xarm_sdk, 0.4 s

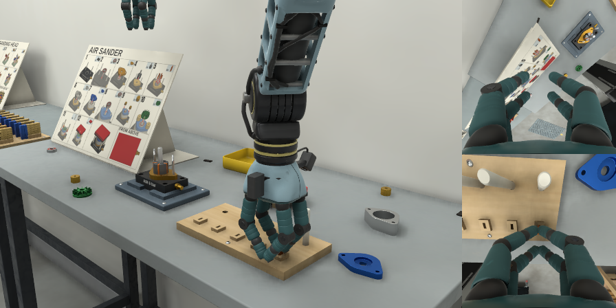R 259 -369 919, 0 0 -100, 6 -100 0, 0, tips 19 -8 130, 19 6 131, -19 5 130, -19 -6 130. L 442 201 1215, 0 0 -100, -76 -65 0, 28, tips 18 22 131, 19 -22 131, -19 -22 131, -19 22 131. Base. Camera -238 -785 1258, 67 68 -29, 71 -70 -1
right.set_servo_cartesian([258.8, -368.7, 918.7, 179.8, 0.0, 3.3])
right.set_gripper_position(0)
right.move_thumb(18.8, -8.0, 130.2)
right.move_index(18.6, 5.9, 130.8)
right.move_middle(-18.6, 5.2, 130.4)
right.move_ring(-18.6, -5.8, 130.3)
left.set_servo_cartesian([442.2, 200.6, 1215.4, -179.8, -0.1, -49.8])
left.set_gripper_position(215)
left.move_thumb(18.5, 22.3, 131.0)
left.move_index(18.6, -22.2, 131.4)
left.move_middle(-18.6, -22.5, 131.2)
left.move_ring(-18.6, 22.4, 131.2)
base.move(0.0, 0.0, 0.0)

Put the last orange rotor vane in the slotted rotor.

right.set_servo_cartesian([259.4, -366.4, 951.4, 179.8, 0.0, 3.3])
right.move_thumb(18.8, 0.9, 126.1)
right.move_index(18.6, -10.0, 122.6)
right.move_middle(-18.6, -8.9, 123.1)
right.move_ring(-18.6, 8.9, 123.3)
left.set_servo_cartesian([442.0, 200.8, 1215.4, -179.8, -0.1, -49.8])
left.set_gripper_position(216)
left.move_thumb(18.5, 21.7, 130.4)
left.move_index(18.6, -21.8, 130.8)
left.move_middle(-18.6, -22.6, 131.0)
left.move_ring(-18.6, 22.6, 131.0)
base.move(-0.1, 0.0, 0.0)
